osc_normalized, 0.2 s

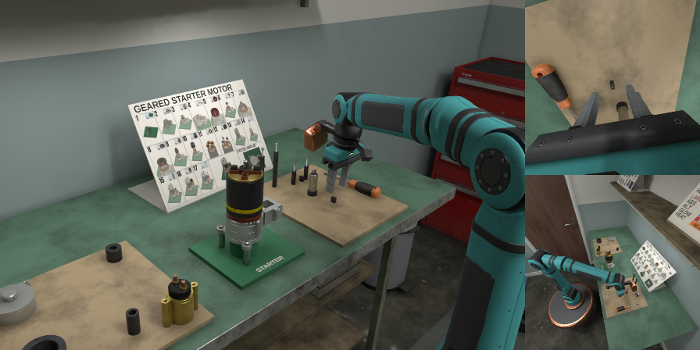R 520 -332 67, 9 -1 -100, 16 99 0, 48. Base. Camera 8 739 654, 52 -73 -44, -80 -59 4

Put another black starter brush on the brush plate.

[0.000, -0.002, -0.071, 0.001, 0.001, -0.023, 0.56, 0.000, 0.000, 0.000]
